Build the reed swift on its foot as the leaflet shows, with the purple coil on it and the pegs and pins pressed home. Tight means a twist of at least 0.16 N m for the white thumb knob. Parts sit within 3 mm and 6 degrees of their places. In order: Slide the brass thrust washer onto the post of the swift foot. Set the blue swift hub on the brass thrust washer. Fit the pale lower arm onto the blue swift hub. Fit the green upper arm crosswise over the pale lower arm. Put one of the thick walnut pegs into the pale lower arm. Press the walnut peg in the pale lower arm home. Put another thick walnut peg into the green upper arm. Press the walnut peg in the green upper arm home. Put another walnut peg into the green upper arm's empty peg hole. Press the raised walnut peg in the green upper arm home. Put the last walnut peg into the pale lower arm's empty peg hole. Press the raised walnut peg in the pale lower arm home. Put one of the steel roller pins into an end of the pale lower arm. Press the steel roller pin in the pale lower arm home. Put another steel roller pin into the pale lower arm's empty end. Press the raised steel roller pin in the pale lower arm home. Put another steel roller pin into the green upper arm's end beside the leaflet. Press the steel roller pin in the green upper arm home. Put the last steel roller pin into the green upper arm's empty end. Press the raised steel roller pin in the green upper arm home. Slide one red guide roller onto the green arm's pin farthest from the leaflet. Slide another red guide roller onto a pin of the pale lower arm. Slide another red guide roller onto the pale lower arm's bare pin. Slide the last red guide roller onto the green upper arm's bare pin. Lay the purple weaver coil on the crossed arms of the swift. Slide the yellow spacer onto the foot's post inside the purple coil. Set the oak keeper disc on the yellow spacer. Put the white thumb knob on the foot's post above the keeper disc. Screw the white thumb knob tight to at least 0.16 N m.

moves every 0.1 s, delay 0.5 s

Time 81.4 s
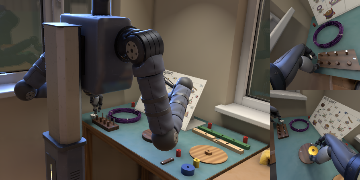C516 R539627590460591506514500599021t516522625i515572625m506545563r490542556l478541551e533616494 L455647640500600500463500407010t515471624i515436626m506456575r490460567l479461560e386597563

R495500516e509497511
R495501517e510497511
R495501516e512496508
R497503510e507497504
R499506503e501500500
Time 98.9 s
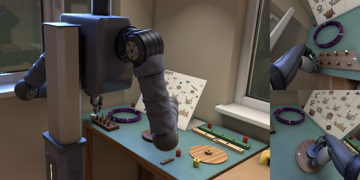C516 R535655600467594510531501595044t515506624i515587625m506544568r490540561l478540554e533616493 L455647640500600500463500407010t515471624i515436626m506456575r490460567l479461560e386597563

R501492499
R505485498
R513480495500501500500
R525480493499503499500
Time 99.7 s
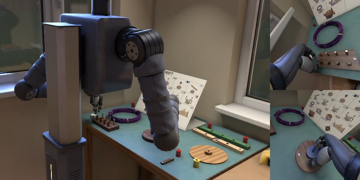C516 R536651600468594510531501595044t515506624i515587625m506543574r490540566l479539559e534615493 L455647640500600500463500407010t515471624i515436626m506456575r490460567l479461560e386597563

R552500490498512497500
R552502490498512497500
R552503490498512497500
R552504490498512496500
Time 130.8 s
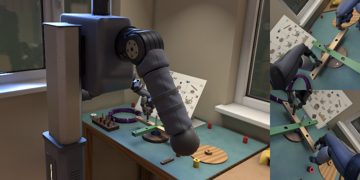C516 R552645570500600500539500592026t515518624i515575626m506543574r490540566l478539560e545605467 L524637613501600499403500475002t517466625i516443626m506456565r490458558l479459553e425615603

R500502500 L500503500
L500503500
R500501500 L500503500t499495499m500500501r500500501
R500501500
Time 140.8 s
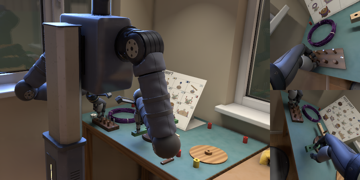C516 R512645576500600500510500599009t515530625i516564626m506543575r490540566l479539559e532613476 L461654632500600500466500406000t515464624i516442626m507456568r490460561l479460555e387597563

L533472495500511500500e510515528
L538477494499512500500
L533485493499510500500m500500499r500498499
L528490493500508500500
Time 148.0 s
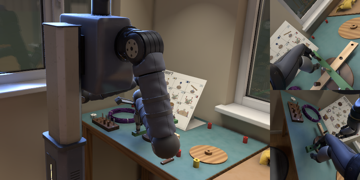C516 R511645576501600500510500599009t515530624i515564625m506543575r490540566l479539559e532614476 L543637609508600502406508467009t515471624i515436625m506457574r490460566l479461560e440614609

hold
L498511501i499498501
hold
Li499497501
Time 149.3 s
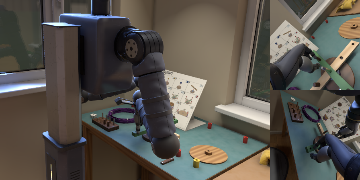C516 R511646576501600501510499599009t515530624i515563625m506543575r490540566l479539559e532613476 L543638610509600502406509467009t515471624i515437625m506456574r490460566l479461560e439614610

L499494500
L498489501i500500499
Ri500499499 L489488503500502501500i500502499
R500499500i500498499 L478490505500503501500
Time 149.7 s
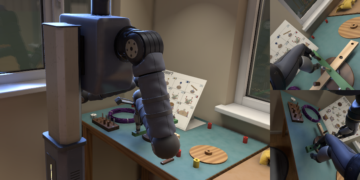C516 R511645576501600501510499599009t515530624i515564626m506543575r490540566l479539559e532613476 L543638609508600501406508467010t515471624i515435626m506456574r490460566l479461560e439614610

R499495501 L466494508500504501500
R500489501 L457498510500505501500
R502482502500498500500 L453501512500505501500
R506476505500497500500 L452502512500506501500
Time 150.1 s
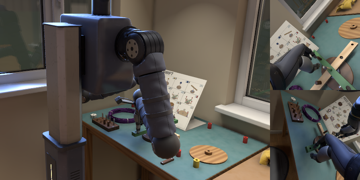C516 R511645576501600500510500599010t515530624i515566626m506543575r490540566l479539559e532614476 L542636610507600501406507467011t515471624i515433627m506456574r490460566l479461560e440614610

R515473512500496500500e521498521 L451504511500506502500
R525473518500494500500 L451505512500506502500
R532477524500493500500 L451506513499506502500
R536482528500494501500 L451507512499506501500
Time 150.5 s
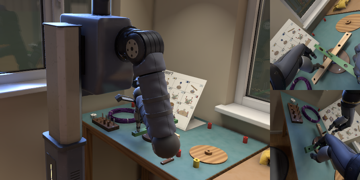C516 R512642576501600500510500600009t515530624i515564626m506543575r490540566l479539559e532614477 L525633613505600501404505473010t515471624i515435626m506456574r490460566l479461560e426611615

R538488530500494501500 L451509511500505501500
R539493530500494500500 L452509511500505502500
R540499530500494500500 L453510511500506502500
R540503530500494500500 L456512511500505501500e484434521
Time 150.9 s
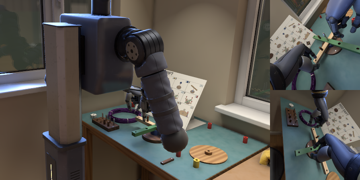C516 R520630583501600500502500600009t515530624i515564626m506543575r490540566l479539559e540613486 L503634618503600501402503482010t515471624i515435626m506456574r490460566l479461560e402599622

R539509529500493500500 L464514509500505501500e497448520
R538514528501493500500 L473515505500504501500e501469512
R534521525501494499500 L485515503500502501500e499491503
R527526520501495499500 L494513501
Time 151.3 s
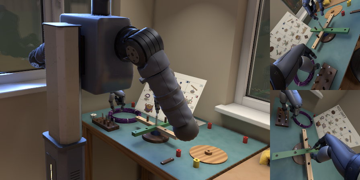C516 R536625596500600500492500600009t515530624i515564626m506543575r490540566l479539559e552608499 L481638622501600500400501491010t515471624i515435626m506456574r490460566l479461560e381574628

R516529512500496500500 L499508500
R508527506500497500500
R503521502501498499500
R501514500
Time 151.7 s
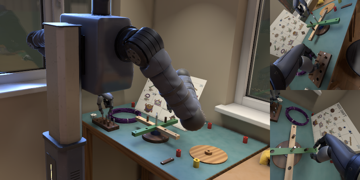C516 R553630610500600500482500598009t515530624i515564626m506543575r490540566l479539559e559602509 L467644625500600500400500497010t515471624i515435626m506456574r490460566l479461560e377552636

R500508499500500500500
hold
hold
hold
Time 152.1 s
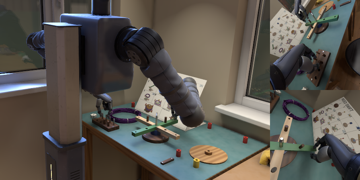C516 R559642615500600500476500597009t515530624i515564626m506543575r490540566l479539559e559601514 L467647626500600500400500498010t515471624i515435626m506456574r490460566l479461560e377554635

L500504500
L500508499
L500512499
L500515499
L500514499
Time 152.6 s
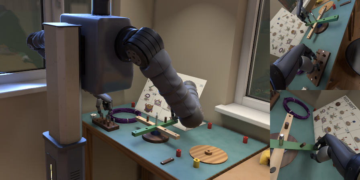C516 R559645615500600500476500597009t515530624i515564626m506543575r490540566l479539559e559601514 L467647625500600500400500498010t515471624i515435626m506456574r490460566l479461560e377554635

L500510500
L500505500
hold
hold
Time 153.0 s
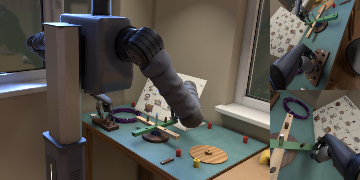C516 R559645615500600500476500597009t515530624i515564626m506543575r490540566l479539559e559601514 L467650625500600500400500498010t515471624i515435626m506456574r490460566l479461560e377557634

Lt500497500i501506499
Lt500496500
Lt500496500i501506500
Lt500496500i500504500
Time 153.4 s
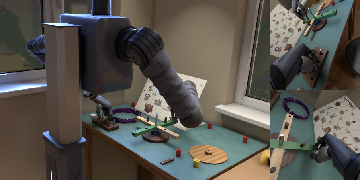C516 R559645615500600500476500597009t515530624i515564626m506543575r490540566l479539559e559601514 L467654625500600500400500498010t515471624i515435626m506456574r490460566l479461560e377561632

Lt500496500i500504500
Lt500501500i500501500
Lt501497499i501505499m500500499l500500499
Lt501492498i502509497m500500497r500500497l501500497
Lt501490497i502510496
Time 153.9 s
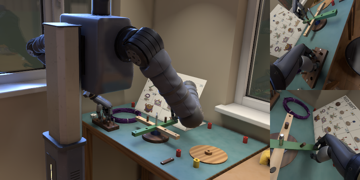C516 R559645615500600500476500597009t515530624i515564626m506543575r490540566l479539559e559601514 L467654625500600500400500498005t515468624i516440625m506456574r490460566l479461560e377561632

Lt501489497i502510497m500500497r500500497l501499497
Lm500500497r500500497l501499497
Li501510497m500500497
Lm500500497r500500497l500500498
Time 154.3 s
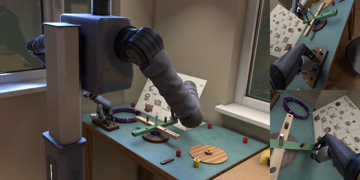C516 R559645615500600500476500597009t515530624i515564626m506543575r490540566l479539559e559601514 L467654625500600500400500498003t515467624i516442626m506456574r490460566l478461560e377561632

Lm500500497r500500497l500500498
L499494500
L500487500m500500497r500499498l500499498
L503479498
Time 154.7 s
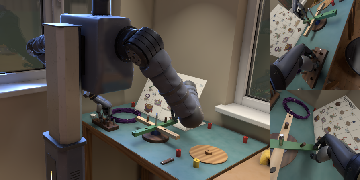C516 R559645615500600500476500597009t515530624i515564626m506543575r490540566l479539559e559601514 L467654625500600500400500498000t515465624i517443626m506456570r490460562l479460556e377561632

L508471494500501500500m500500497
L518469487m500499498r499499499l500499499
L530472479
L537477475
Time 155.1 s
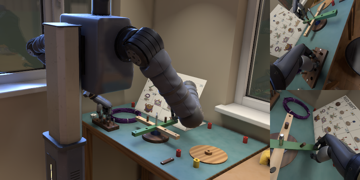C516 R559645615500600500476500597009t515530624i515564626m506543575r490540566l479539559e559601514 L467653625500600500400500497001t515465624i516443626m506456567r490460559l479460553e377560633

L540482472r500499499
L543487470500501500500
L545490469
R500500500 L546492469500501500500
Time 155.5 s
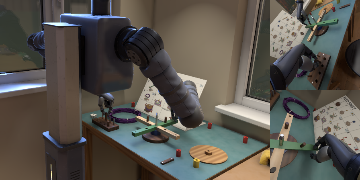C516 R559645615500600500476500597009t515530624i515564626m506543575r490540566l479539559e559601514 L471642622500600500400500499001t515465624i516443626m506456563r490459557l478459552e378555635

L545494469
L544497469
L542500471500501500500
L536505475
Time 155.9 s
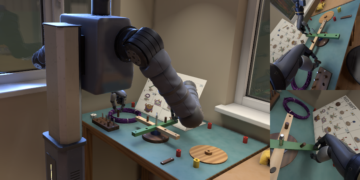C516 R559645615500600500476500597009t515530624i515564626m506543575r490540566l479539559e559601514 L486634612500600500400500498001t515465624i516443626m506455563r490458556l478459551e386580629

L528510480
L516512488
L505513496
L500509500
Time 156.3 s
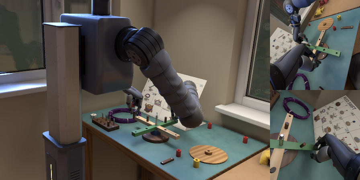C516 R559645615500600500476500597009t515530624i515564626m506543575r490540566l479539559e559601514 L509631597500600500400500500001t515465624i516443626m506455563r490458556l478459551e411605620

hold
hold
hold
hold
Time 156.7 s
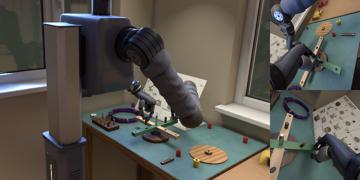C516 R559645615500600500476500597009t515530624i515564626m506543575r490540566l479539559e559601514 L522635589499600500400499501001t515465624i516443626m506455563r490458556l478459551e425612613

hold
hold
L501501501499500499500
R500501500 L502503501498500499500
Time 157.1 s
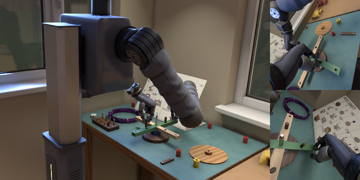C516 R559645615500600500476500597009t515530624i515564626m506543575r490540566l479539559e559601514 L522637589500600500400500501001t515465624i516443626m506455563r490458556l478459551e424612612

L501504501498500499500
L500504501
R500501500 L500504500
R500502500 L500504500
R500502499 L500504500
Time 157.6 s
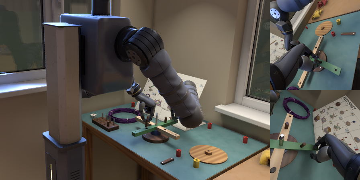C516 R559645615500600500476500597009t515530624i515564626m506543575r490540566l479539559e559601514 L522637589500600500400500501001t515465624i516443626m506455563r490458556l478459551e424612612

L500504500
R500502499 L499504500
L499505500
hold
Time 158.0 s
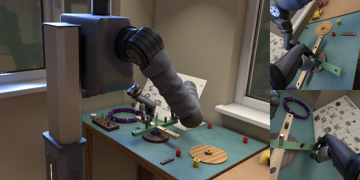C516 R559645615500600500476500597009t515530624i515564626m506543575r490540566l479539559e558601514 L522639589501600498400501501001t515465624i516443626m506455563r490458556l478459551e423612612

hold
R500502500
hold
hold
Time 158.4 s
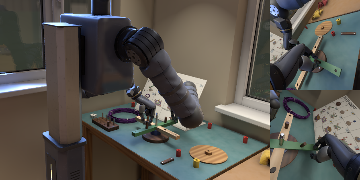C516 R559646615500600500476500597009t515530624i515564625m506543575r490540566l479539559e558602513 L522641589501600498400501501001t515465624i516444626m506455563r490458556l478459551e422612612

R500501500 L500500501t501495499i501505499
R500500500 L500499500t500500499i500501500
L500499500t500501500i500499500
L500498500t500503500i500497500
L500494500t500503500i499496499
R500499500 L499490500t500505500i499493499m500500502r500501502l500501501
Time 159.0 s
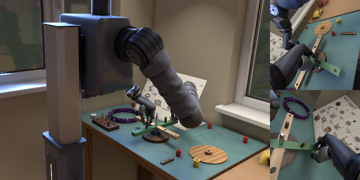C516 R559646615500600500476500597009t515530624i515564625m506543575r490540566l479539559e558602513 L522641589502600498400502501001t515465624i516444626m506455563r490458556l478459551e422612612

L497487500t500502500i499495500m500499504l500501504
L494486501m500500505r500501506l500501503
L490491502m500503506r500501504l501501506
L488498502m500503505l501501504
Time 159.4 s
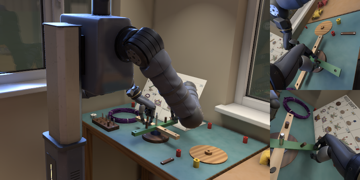C516 R559646615500600500476500597009t515530624i515564625m506543575r490540566l479539559e558602513 L522640589501600498400501501004t515467624i516442626m506455563r490458556l478459551e422612612

L492503501m500500505r500500502l501501504
L497506500r500500502l500500502
R500501500 L500507501m500500502r500500502
R500502500 L500507500m500500501r500500502l500500501
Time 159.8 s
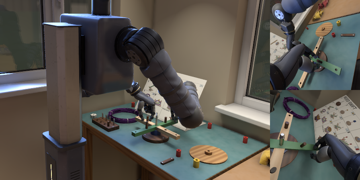C516 R559645615500600500476500597009t515530624i515564625m506543575r490540566l479539559e558602513 L521636589501600498400501501011t515471624i515436626m506455566r490459558l478460553e423611613

L499508501m500500501r500500502
R500503500i500501500 L498510501
R500505500 L499512502i499499500
R500505499 L499512502i499498500
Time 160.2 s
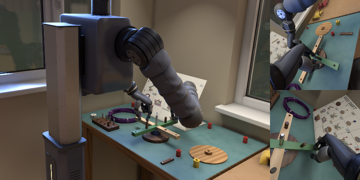C516 R559645615500600500476500597009t515530624i515564625m506543575r490540566l479539559e558602513 L517636590501600498400501501010t515471624i515435626m506456573r490460563l479461559e419610614

hold
Li499496501
Li499495501
Ri500502501 Li499494502
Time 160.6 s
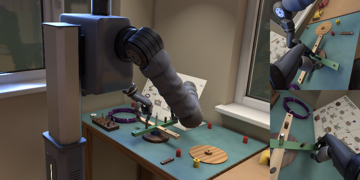C516 R559645615500600500476500597009t515530624i515564625m506543575r490540566l479539559e558602513 L517637590502600498400502501009t515471624i516437625m507457574r490460565l478461560e418610614

hold
Li498493502
hold
Li498493502
Li498493502
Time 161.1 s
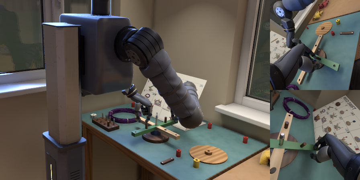C516 R559646615500600501476499597009t515530625i515564625m506543575r490540566l479539559e558602513 L518638590504600498400504501008t515471624i516439624m507456574r490460566l478461560e417610614

R500504499 L498507501i498492502
R500502499 L498505501
R500500500 L499501501
R500498500 L499497501
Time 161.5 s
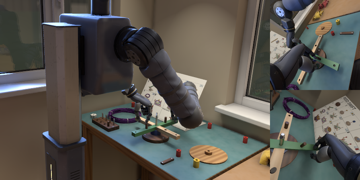C516 R559645615500600501476499597009t515530625i515564625m506543575r490540566l479539559e558602513 L518638590504600498400504501009t515471624i515438625m507456574r490460566l478461560e417610614

R500493500 L500492501
R499488500i500499500 L500487502500498501500i500501500
R492483500500499500500 L496484511500495501500i501504499
R483479501500498500500 L492482522500491500500i501505499
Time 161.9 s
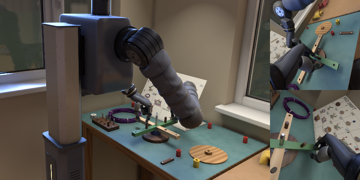C516 R559645614500600500476500597010t515530625i515565626m506543575r490540566l479539559e558602513 L517638590503600498400503501010t515471624i515435626m507456574r490460566l478461560e417610614

R470480502500497500500 L489481533500488500500
R459484503500496500500 L486482542500486501500
R452490504500496500500 L484482547500484501500
R449493504500497500500 L484482548501483500500
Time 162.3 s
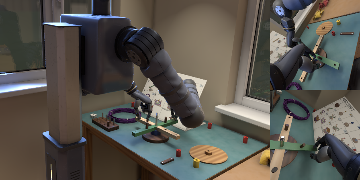C516 R559643614500600500476500597010t515530625i515565626m506543575r490540566l479539559e559601513 L517635591501600498400501500012t515471624i514431627m507456574r490460566l478461560e418610614

R449496503500497500500 L484483548501483500500
R448498503500496500500 L484484548500484501500
R448500504500496500500 L483485549500484501500
R448502504500496501500 L484485549501483501500
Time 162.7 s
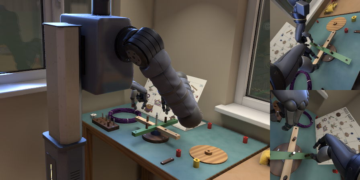C516 R547634615500600500472500596009t515530624i515564626m506543575r490540566l479539559e558602515 L512627605501600498402501482010t515471624i515435626m507456574r490460566l478461560e414607619

R448504504500496501500 L484485549501483501500
R449506503500496500500 L484485549501483500500
R449508503500496500500 L484486549501484500500
R449509504500496500500e486499516 L484487547501484501500
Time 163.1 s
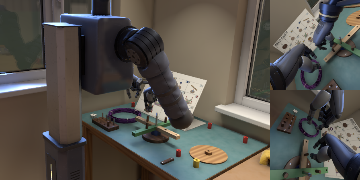C516 R521632616501600500466500594009t515530624i515564626m506543575r490540566l479539559e550605519 L503618628501600498411500455010t515471624i515435626m507456574r490460566l478461560e407600625

R451511504500497500500e499491520 L486488543501485501500
R456514503500497500500e504488522 L489490536500488501500
R465517502500497501500e505488519 L491492527500491501500
R475519501500497501500e505490515 L494495519501494500500
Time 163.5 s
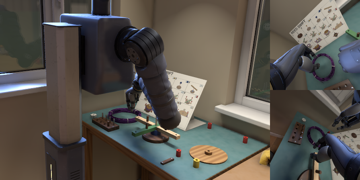C516 R498634617500600500461500592009t515530624i515564626m506543575r490540566l479539559e539609524 L495611650501600499425500434010t515471624i515435626m507456574r490460566l478461560e402595629

R487517500e504493509 L497497510501497500500
R496514500e504497503 L499499502
R500508500e503499501
hold
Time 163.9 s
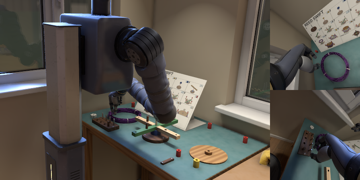C516 R479639618501600500456500590009t515530624i515564626m506543575r490540566l479539559e536606533 L489607666500600499439499421010t515471624i515435626m507456574r490460566l478461560e402591633

hold
hold
R500500499
hold
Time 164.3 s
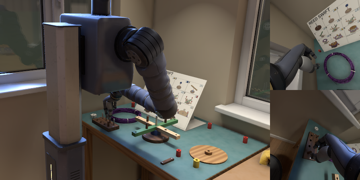C516 R472647618500600500454500589009t515530624i515564626m506543575r490540566l479539559e537603538 L487605672500600500444500417010t515471624i515435626m507456574r490460566l478461560e402590634

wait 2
R501504500
R501508500
R501512500
R501514500
R500513500
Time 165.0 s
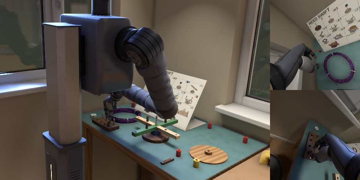C516 R472647618500600500454500589009t515530624i515564626m506543575r490540566l479539559e538603537 L488605672500600500443500418010t515471624i515435626m507456574r490460566l478461560e402590634

R500510500
R500505500
hold
hold
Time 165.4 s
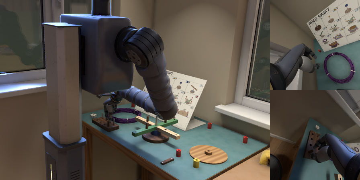C516 R473651618500600500454500589009t515530624i515564626m506543575r490540566l479539559e537603537 L488605671500600500443500418010t515471624i515435626m507456574r490460566l478461560e402590634

Rt500504500i500494500
Rt500505500i501493500
Rt500505500i501493500
Rt500505500i501493500
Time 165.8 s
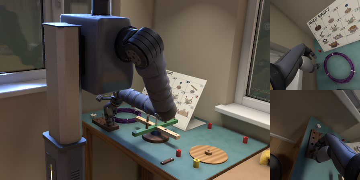C516 R473655618500600500454500589009t515530624i515564626m506543575r490540566l479539559e536604536 L487605671500600500443500418010t515471624i515435626m507456574r490460566l478461560e402590634

Rt500501500i500497499
Rt500505498i501493497m500500499r500500499
Rt501509497i502488495m500500497r500500497l500500497
Rt501512496l501500497
Rt501513497i502488496m500500497r500500497
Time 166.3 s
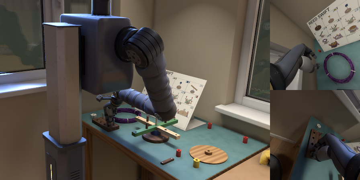C516 R473654618500600500454500589002t515534625i516558626m506543575r490540566l479539559e536604536 L487605671500600500443500418010t515471624i515435626m507456574r490460566l478461560e402590634

Rm500500497r500500497l501501498
Rt501511497m500500497l501500498
Rm500500497r500500497l500500498
Rm500500497r500500497l500500498
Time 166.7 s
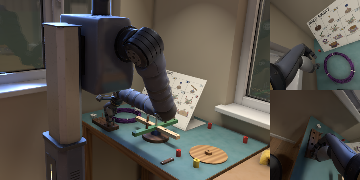C516 R473654618500600500454500589001t515534624i516556626m506543573r490540564l479539558e536604536 L487605672500600500443500418010t515471624i515435626m507456574r490460566l478461560e402590634

R500499500 L500499500
R500495500m500500497r500501498l500501498 L500494500
R501488500 L501490498
R503480498500502500500m500500497r499501498 L505494489500503500500
